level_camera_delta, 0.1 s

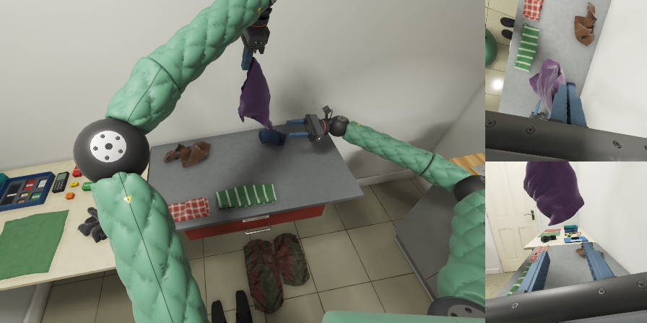R 144 690 762, -98 -12 -13, -11 -16 98, 53. L -19 377 715, -25 96 11, -22 -17 96, 2. Base. Camera 1645, -6 75 65, 100 7 0

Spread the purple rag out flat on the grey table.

R496499497510504504500 L501499496501493500498 B500500500
